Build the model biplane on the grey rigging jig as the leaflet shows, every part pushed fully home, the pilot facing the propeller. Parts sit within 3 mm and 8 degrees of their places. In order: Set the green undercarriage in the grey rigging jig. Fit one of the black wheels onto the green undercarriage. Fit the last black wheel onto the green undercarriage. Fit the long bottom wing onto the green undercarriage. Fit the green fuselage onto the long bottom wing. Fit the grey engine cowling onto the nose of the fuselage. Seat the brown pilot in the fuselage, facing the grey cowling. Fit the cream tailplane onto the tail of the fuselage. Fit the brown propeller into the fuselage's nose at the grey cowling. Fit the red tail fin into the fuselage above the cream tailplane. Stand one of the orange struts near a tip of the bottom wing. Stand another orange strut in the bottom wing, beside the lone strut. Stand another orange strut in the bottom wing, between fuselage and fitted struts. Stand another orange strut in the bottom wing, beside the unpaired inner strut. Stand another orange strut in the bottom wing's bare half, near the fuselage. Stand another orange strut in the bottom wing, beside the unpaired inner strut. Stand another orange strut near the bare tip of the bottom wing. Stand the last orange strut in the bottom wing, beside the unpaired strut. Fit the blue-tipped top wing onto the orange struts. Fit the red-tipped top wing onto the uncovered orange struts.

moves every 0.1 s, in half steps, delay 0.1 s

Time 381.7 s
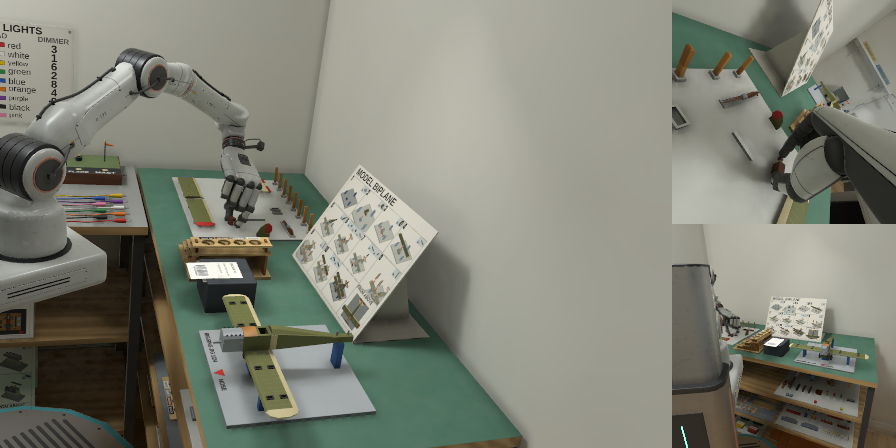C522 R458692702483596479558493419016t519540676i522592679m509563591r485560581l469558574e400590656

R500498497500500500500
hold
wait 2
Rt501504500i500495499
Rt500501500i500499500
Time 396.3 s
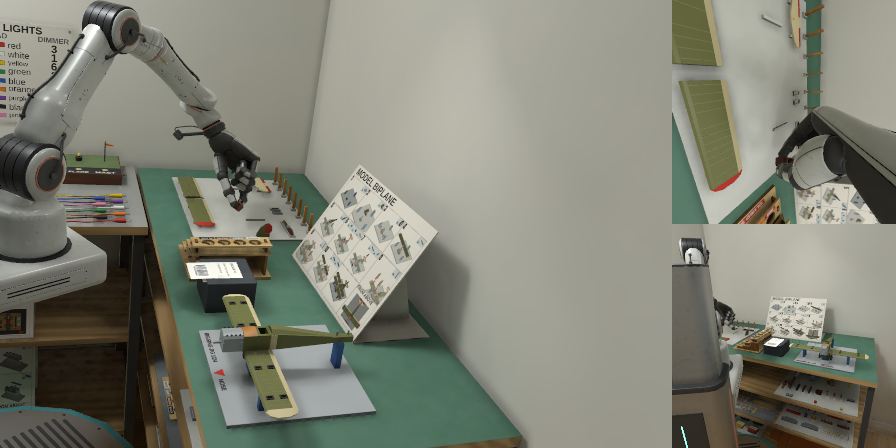C522 R456679702525575439572528564000t515558676i523588677m509564589r486561580l469559572e385562638

R489500494516482470500
R490500493516482470500
R490510493514484472500
R493528493510488476500
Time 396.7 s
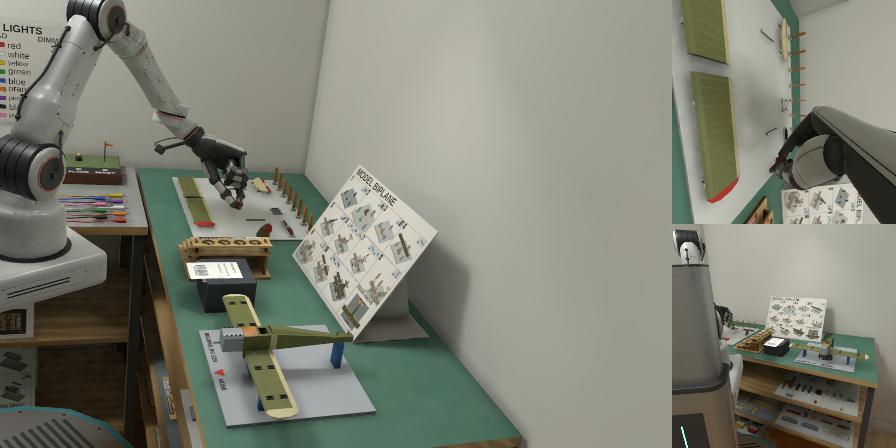C522 R456680702549573452567504574000t515558676i523588677m509564589r486561580l469559572e379558634

R496540496507492484500
R499542496504496493500
R499530496
Rt503511497i501489497
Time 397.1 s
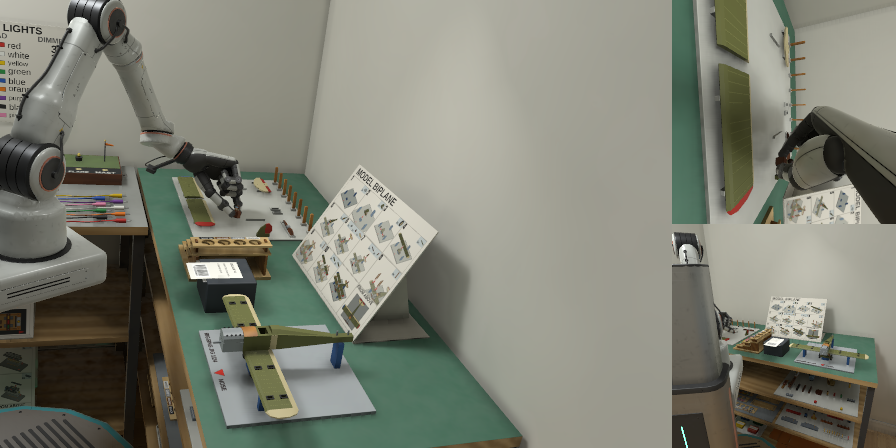C522 R455688702556571457564497577000t515558676i523588677m509564589r486561580l469559572e380561639

R500500497t504509497i501491497
Rt504505499i500496499
hold
hold
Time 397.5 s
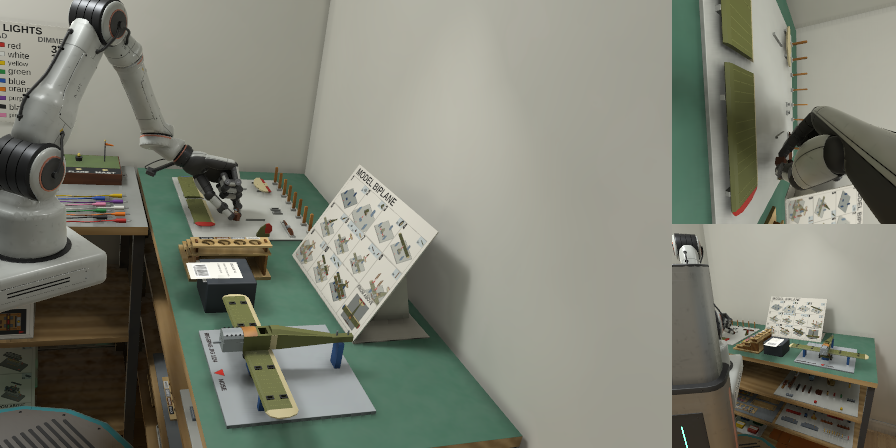C522 R455689702556571457564497577000t517557676i523588677m509564589r486561580l469559572e380561639

hold
R501498496
hold
hold
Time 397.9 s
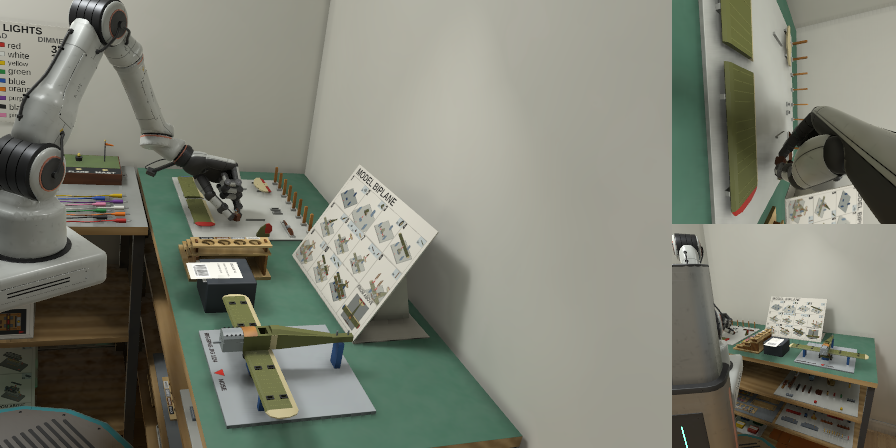C522 R456689701556571457564497577000t518557677i523589677m509564589r486561580l469559572e380561639

hold
R500500497501502499500
R499504499504502496500
R497506497504502496500
R497504497504504496500
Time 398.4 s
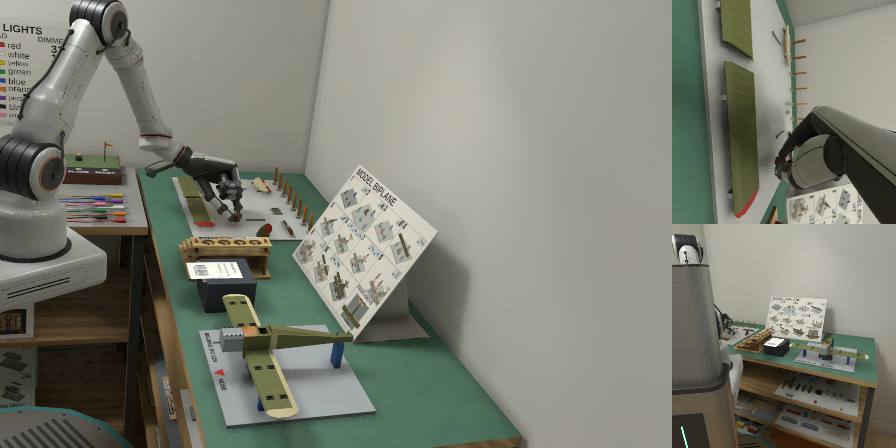C522 R455690701557570457565494576000t518557677i523589677m509564589r486561580l469559572e380562640

R499504499506504497500
R499504499506504497500
R499506496504504496500
R497508497504502496500
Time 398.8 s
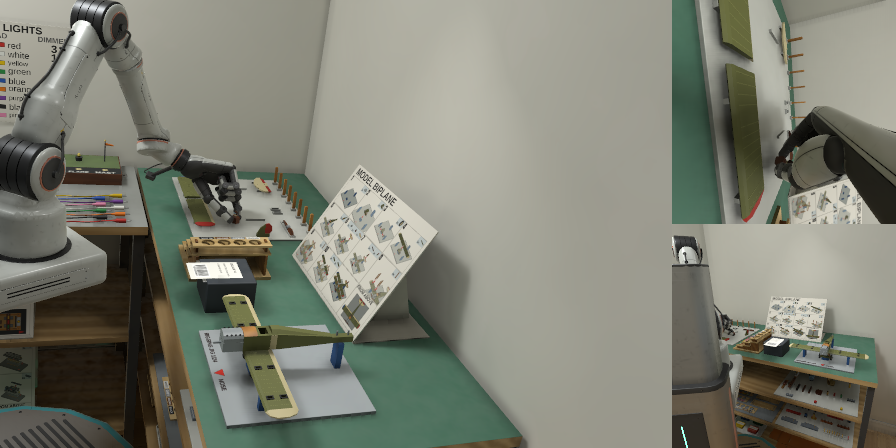C522 R455691701557571458567489573000t518557677i523589677m509564589r486561580l469559572e380563642

R497510497
R500510497
R500506497
hold
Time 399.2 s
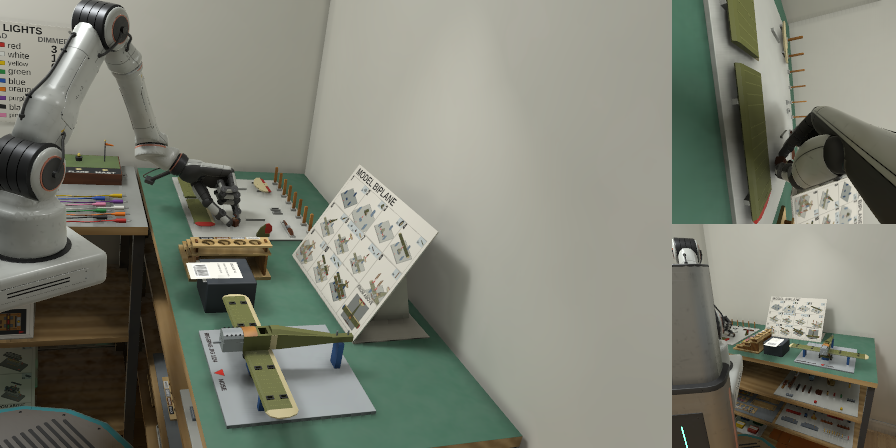C522 R455693701558570459567488573000t518557677i522589677m509564589r486561580l469559572e380564643

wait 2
Rt500503499i500498499
Rt501500500i500499500
Rt500499500i500501500
Rt500498500i500501500
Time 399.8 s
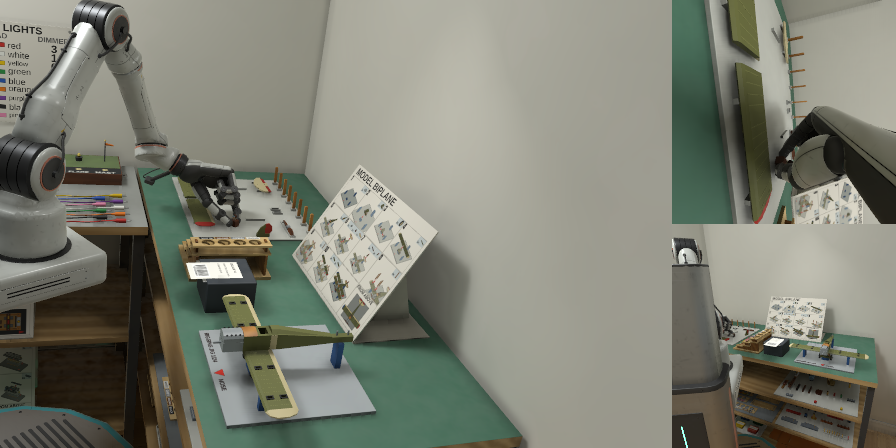C522 R455693701558570459567488573000t518556677i522590678m509564589r486561580l469559572e380564643

Rt500498500i500502500
Rt500497500i500503500
Ri500502500
Rt501498500i500499500
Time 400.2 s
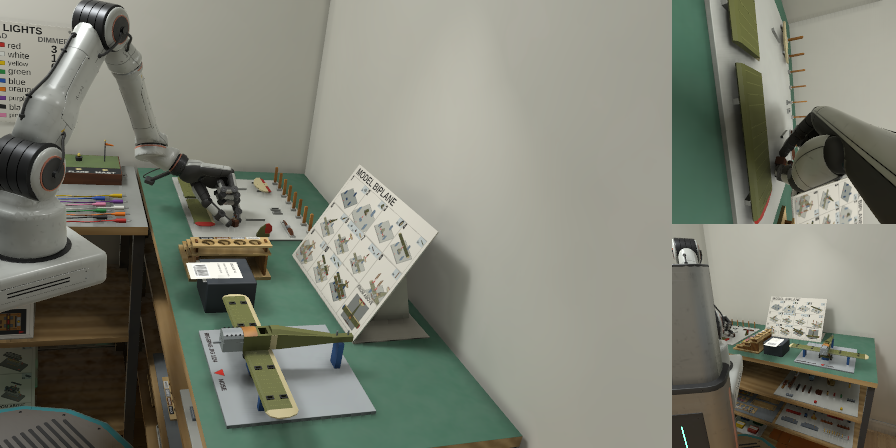C522 R455693701558570459567488573004t517553676i522593678m509564589r486561580l469559572e380564643

Rt501498500i500497500
Ri500496500
Ri500496500
Ri500495500
Rr501500500l499500500
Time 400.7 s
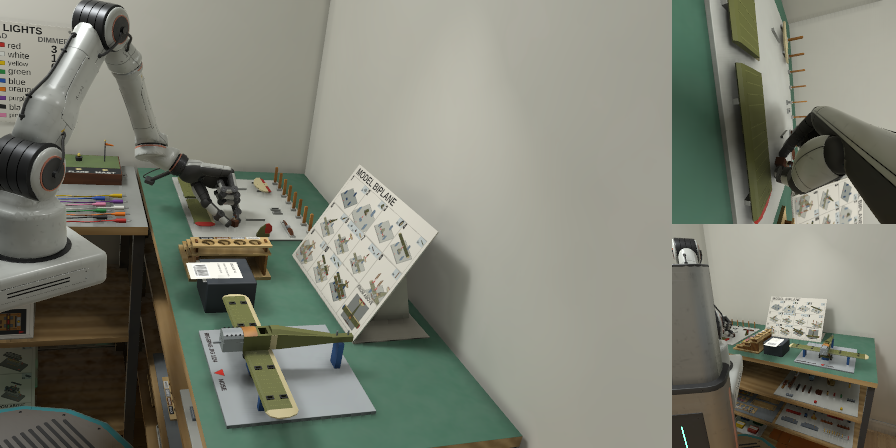C522 R455693701558570459567488573003t517552676i522588678m509564589r486561580l469559572e380564643

hold
Rt501500500
Rr499500500l501500500
hold
Ri501498499
Rt502503501i501496499
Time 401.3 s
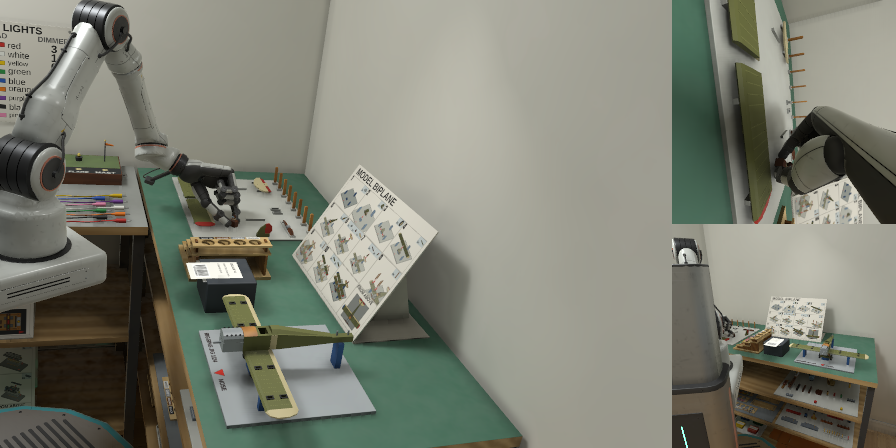C522 R455693701558570459567488573002t517552676i523586678m509564589r486561580l468560572e380564643

Rt502496501i500502499m500499502r500499502l501499502
R500496497t504486501i499506500m500501505r500498506l501498505
R500494497t505484500i498508500m500499506r500498504l501497507
Rt506485500i499505501m500498510r500498509l500499504
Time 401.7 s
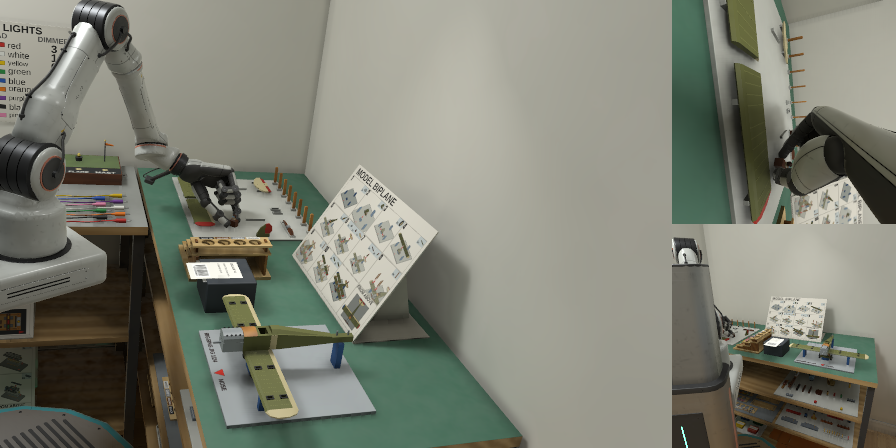C522 R455692702558570459567488573014t519542677i522591677m509564594r486559585l469557577e380564643

Rt505490499m499499506l500500502
Rt505493500m499502505r500499507l501500502
Rt505496500m500500503l501500502
Rt505497501m500500503l501500502
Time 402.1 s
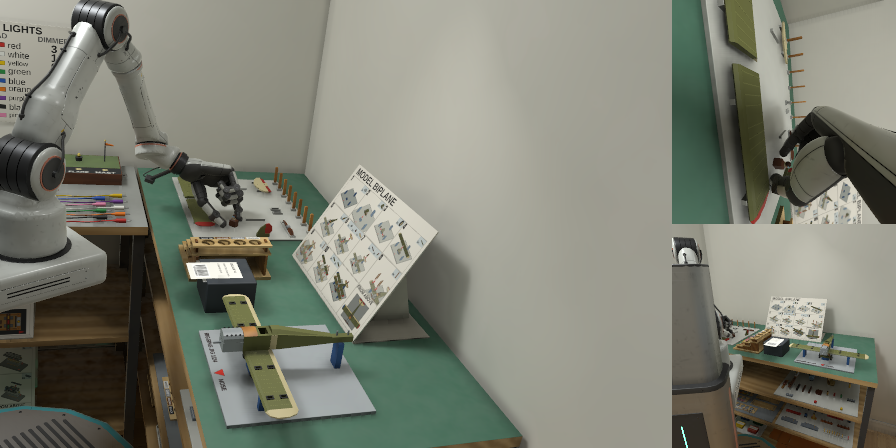C522 R455692702558570459567488573021t521536675i522594678m509563601r486557593l469557581e380564643

Rt505498501i499499500m500500503l500500502
Rt505499502m500500503l500500502
Rt505500502
R500500497m500499501l501499501
R501488496t505500501l501499501
R501472496t505501500l501499501
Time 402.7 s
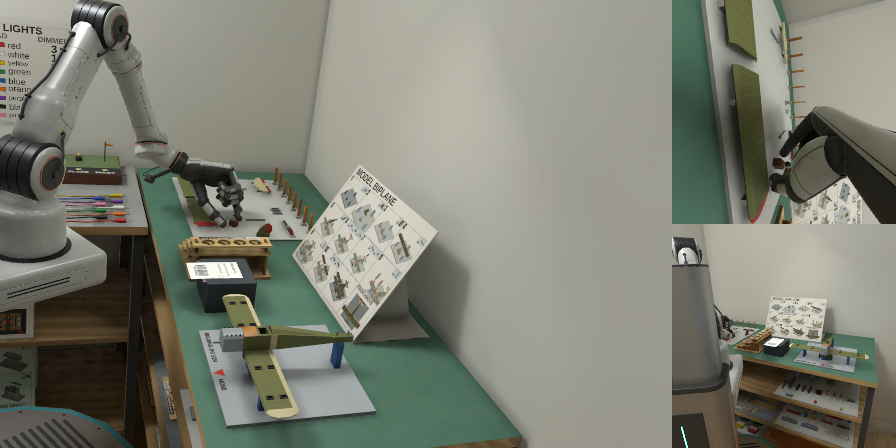C522 R455692702558570458567489574019t522537677i521593678m509562605r486557593l470556583e380563642

R500456497t502502500
R500448497500502500500t497505499i500497500l500500501
R503452500503512500500t496504499i500497499
R506462500504522501500t497508498i501492498m500500498r500500498l500500498
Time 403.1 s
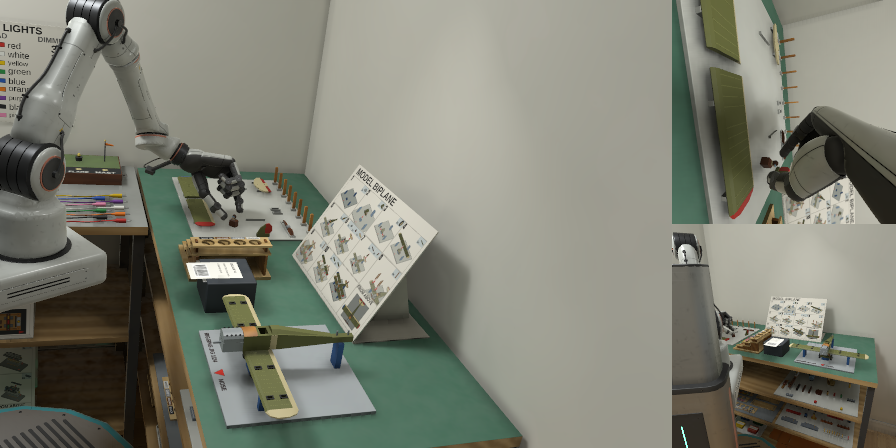C522 R455683701557570458568488572015t524540677i521592678m509562605r486557594l470556584e378559637

R504480501504530501500t499501500i500499500m500500501r500500501l501500500
R506492500504536501500t500505499i501495499m500500499r500500499l500500499
R507498501504538501500t500509498i501491498m500500496r500500496l500501497
R508498500503536503500t500499500i500501500m499500501r500500501l500500501
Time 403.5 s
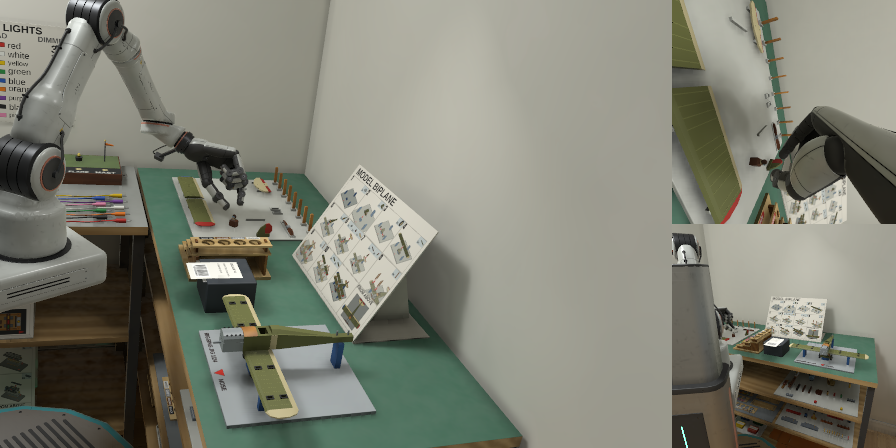C522 R456679701545573449583487554007t522546676i523586677m509562604r486557593l470556583e379563642

R508498500501536501500i499506502
R508498500503536500500l500500502
R508498500504536501500t500498501l500500501
R507496499504536501500
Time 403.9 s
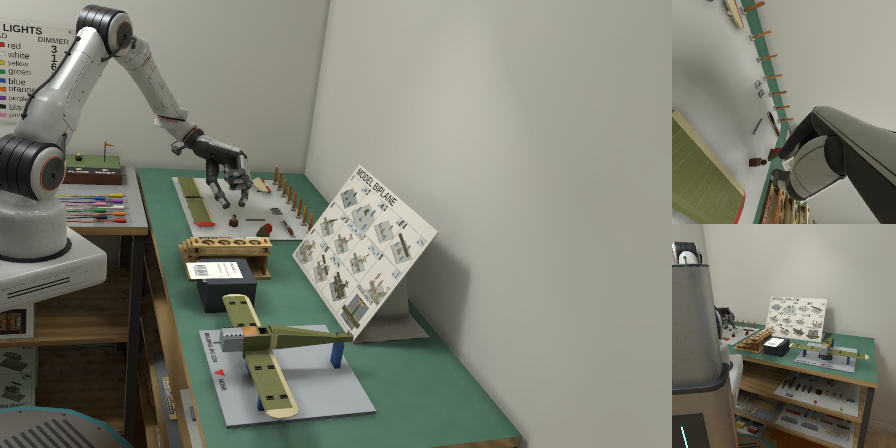C522 R456679702528575441595487528011t522544676i522589678m508562606r486557594l469556584e382570649

R508496497504538501500l501500500
R508498497504536501500
R510498499504536501500
R508498497504536501500
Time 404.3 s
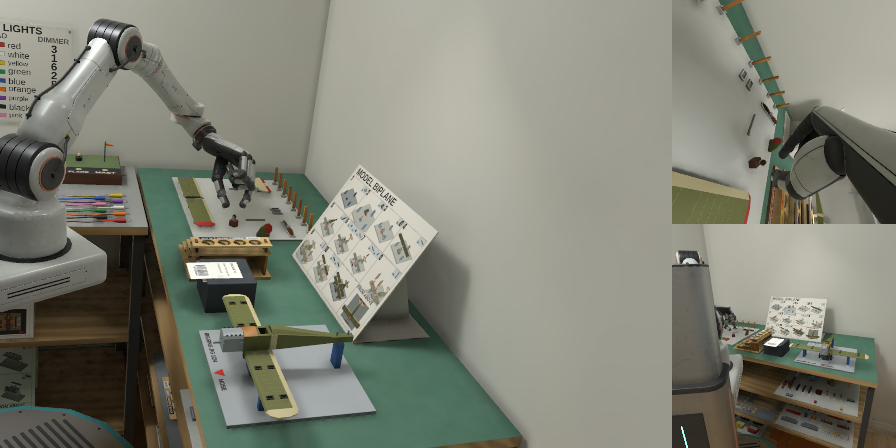C522 R457679702510578438599488500011t521543677i522589678m508562606r486557594l470556585e387578654

R510498496504536501500i501500500m499500500
R510498496504536501500
R508498494504536501500
R508498494503536503500
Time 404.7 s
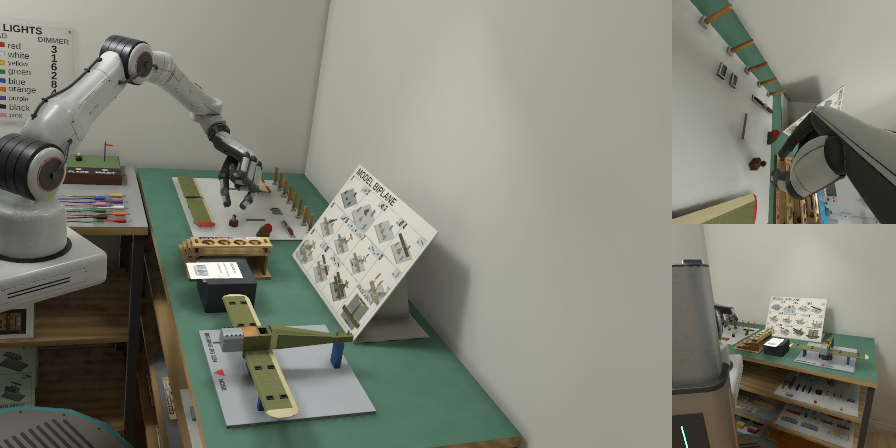C522 R458679702492580441595489472011t522543677i523589678m508562606r486557594l470556585e393587658

R508498494503534503500i500501500
R507502493504532501500m499500500
R506512494504524501500
R504522496501514501500
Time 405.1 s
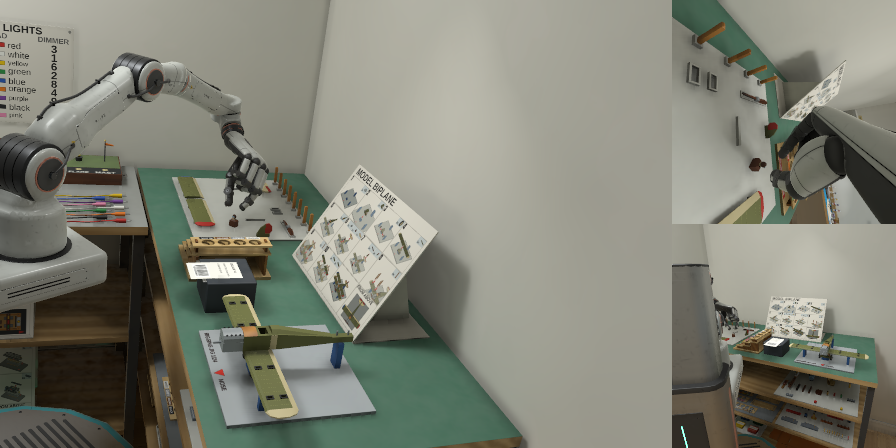C522 R458680701477582448585491449011t522543677i524589678m507562606r486557594l470556585e399596660

R500518497499506501500i501501500
hold
hold
hold
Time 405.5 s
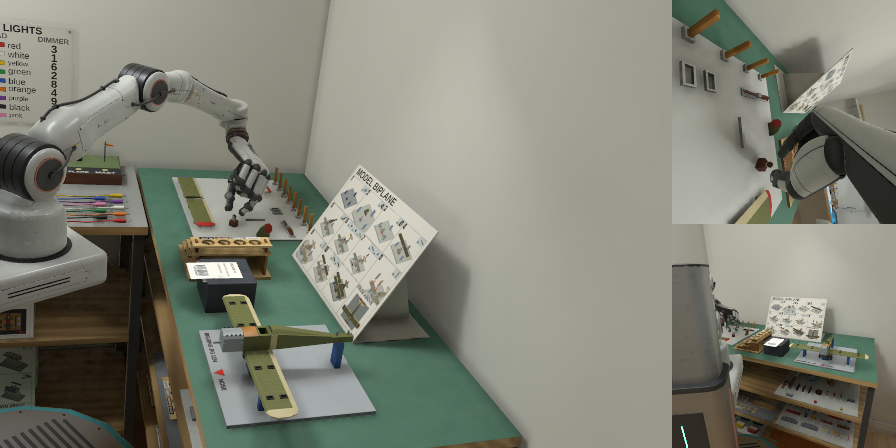C522 R458683701474582448583492445011t522543677i525589678m507562606r486557594l470556585e400599661

R499502499500494500500
R497510500500488500500i501500500
R496524501501488501500m499500500
R497534500501492501500
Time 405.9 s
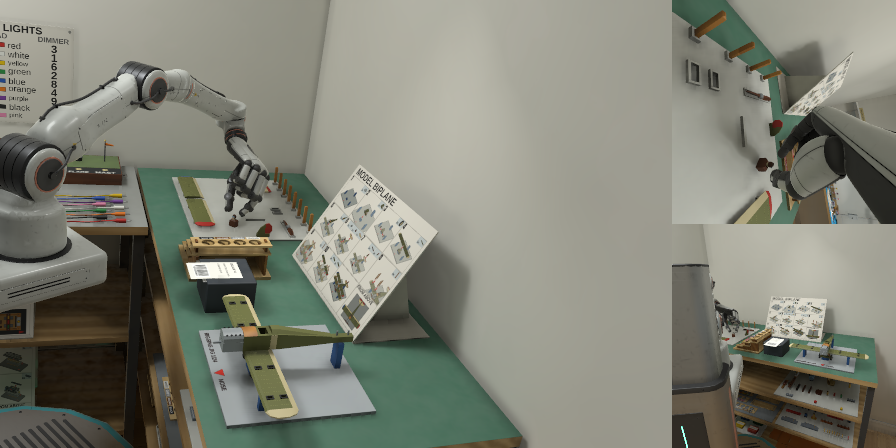C522 R458685702477582447586492450011t522543677i526589678m507562606r486557594l470556585e399598661

R499534499501496499500
R501526499501498499500
R500514497
hold
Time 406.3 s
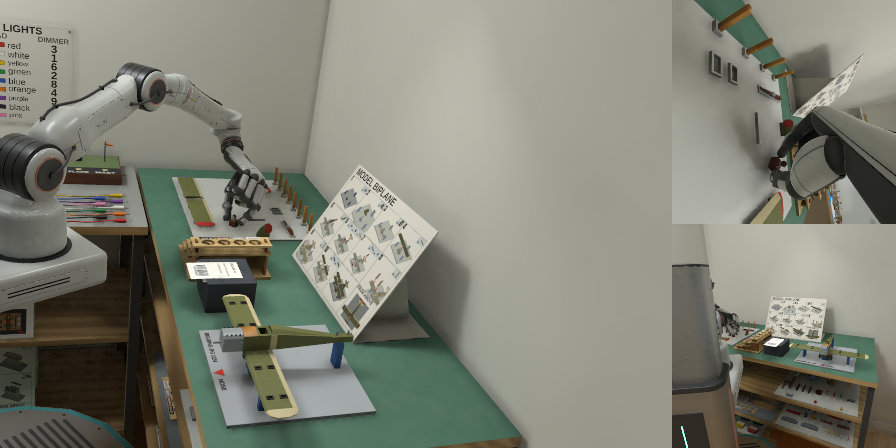C522 R458692702478581446588492453011t522543677i526589678m506562606r486557594l470556585e399600662

hold
hold
hold
Rt500503500i499500500
Rt500505500i499498500
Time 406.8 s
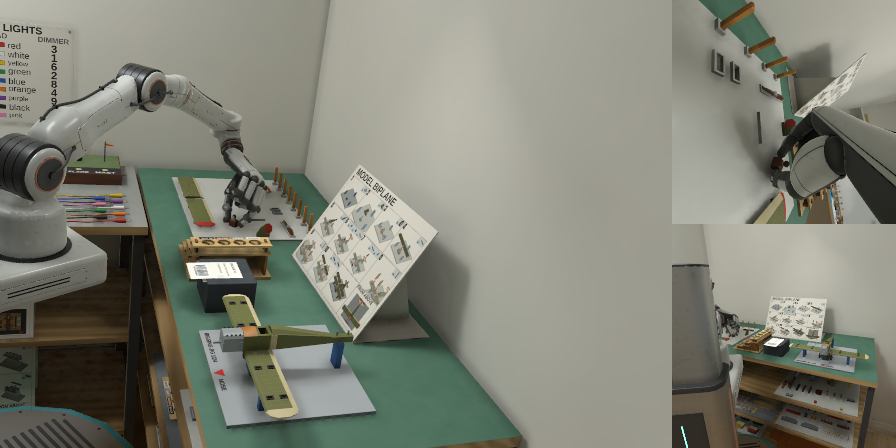C522 R458692702478582447588493452010t522544677i526589678m506562606r486557594l470556585e399599662

Rt500505500
Rt500505500i500496500
Rt499500500i499499500
Rt500505498i499495498m501500498r500500498l500500499
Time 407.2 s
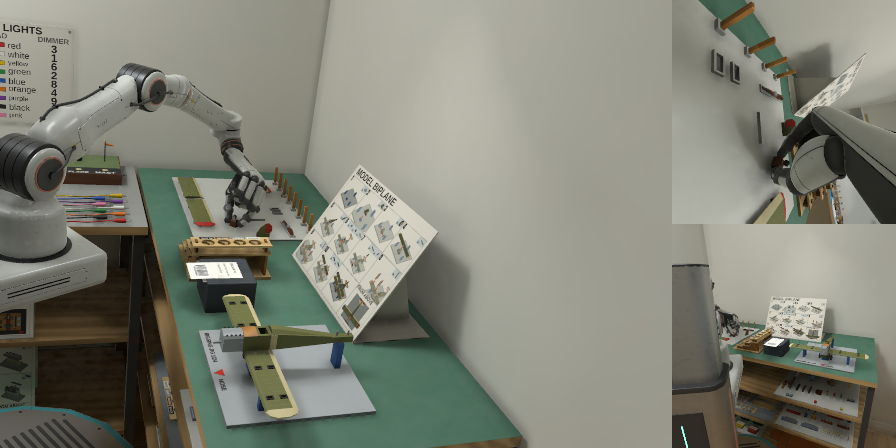C522 R458692702478582447588493452006t521548677i525588679m506562606r486557594l470556585e399599662

Rt501511496i500489496m501499495r500500496l500500496
Rt502516495i501485495r500500496l501500496
Rm501500495r500500496l501501496
Rm501500495r500500496l501501496
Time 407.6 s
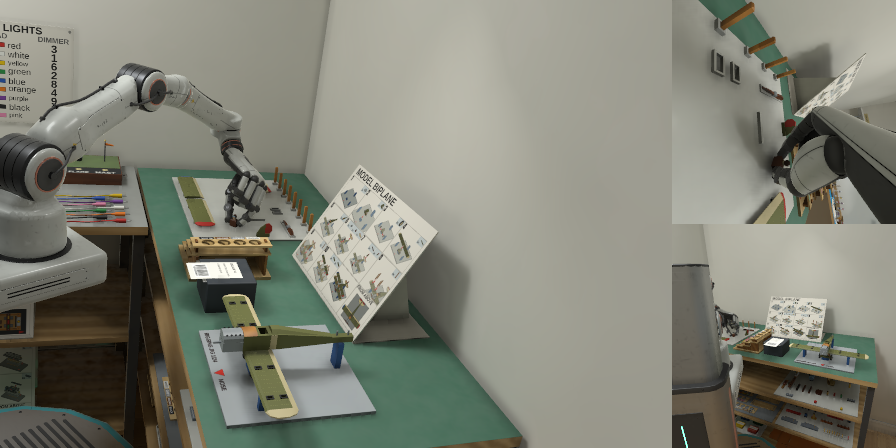C522 R458692702478582447588493452003t521549676i525586677m507561600r486557590l470556580e399599662

Ri500487496m501500496r500500496
Rm501500496r500501496l500501497
Rm501500496r499501496l500501497
R500496497m501500496r499501496l500501497
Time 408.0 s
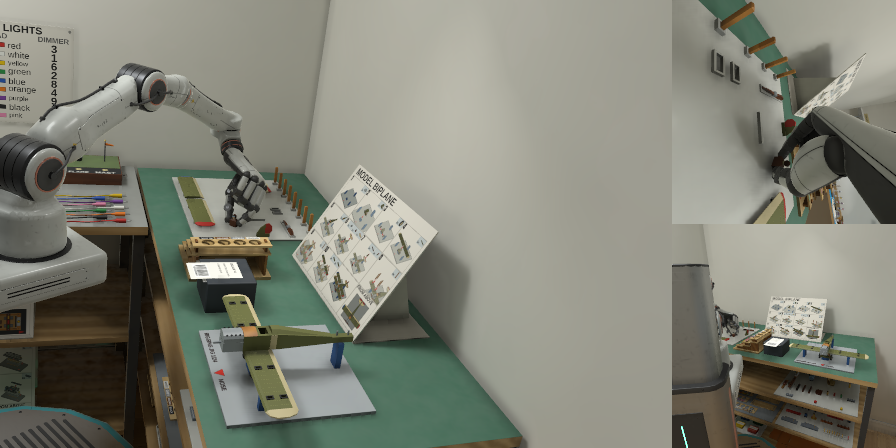C522 R458692702478582447588493452003t521549676i523586678m509562595r486557584l470558576e399599662

R500484497m500500496r499501497l500501497
R500466497
R501440499m500502498r500502498l500501498
R500420494
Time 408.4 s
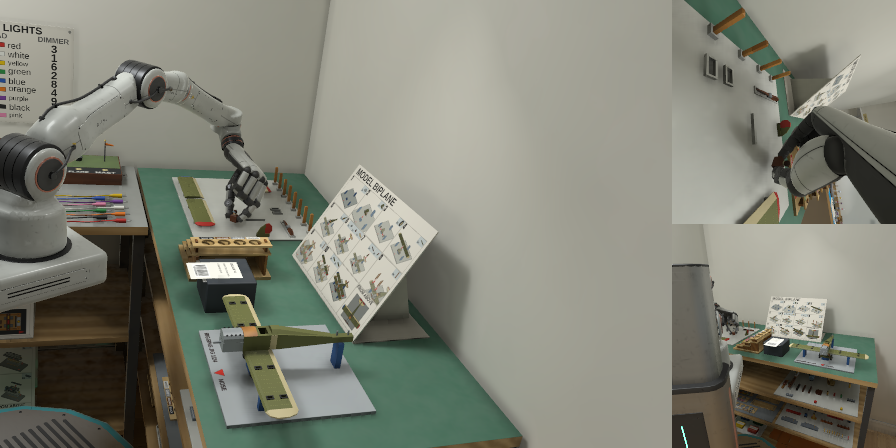C522 R458685702478582447588493453004t521549676i523586677m509562591r486559581l469559573e398596660

R504408479500502500500m500502498r500502499
R509412458500506500500
R516440428499510501500
R520468401499512501500
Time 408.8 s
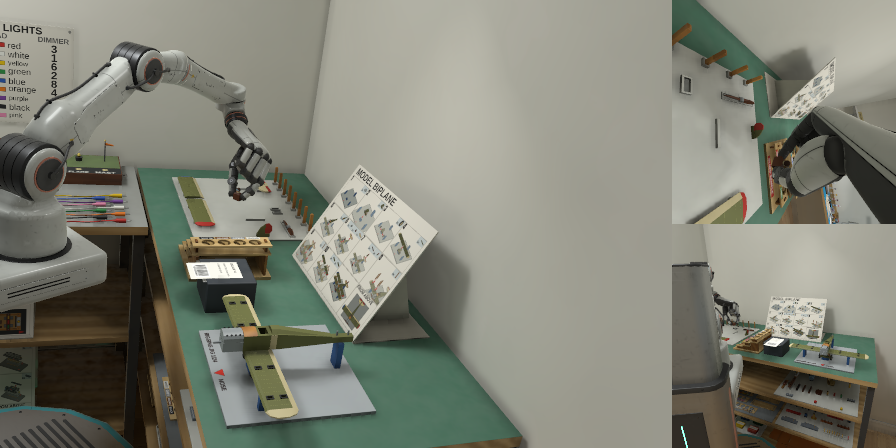C522 R460667694476582448586493449005t521549676i523586677m509564589r486560580l469559572e398583653

R524490388497514500500
R524494388497514500500
R523496390499514501500
R523494390497514500500
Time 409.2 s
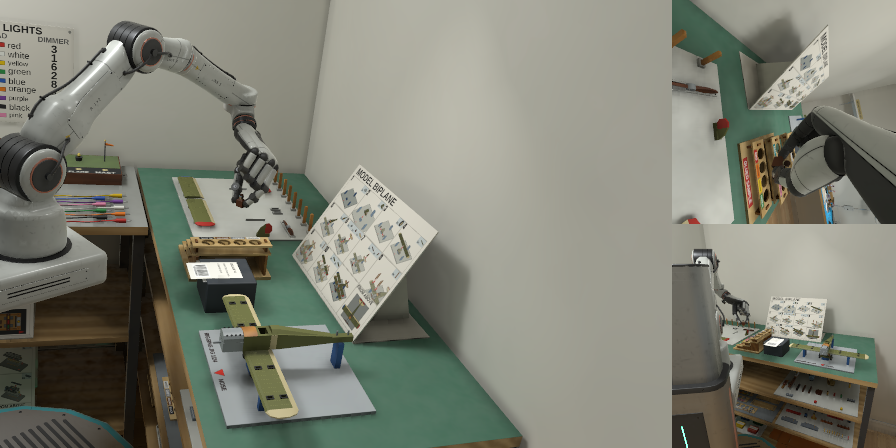C522 R465666670471582451580493441005t521549676i523586677m509564589r486560580l469559572e400571640

R523496387497514500500t501515496r499501499
R521496391499512499500
R523496390499512499500
R523496390497514500500
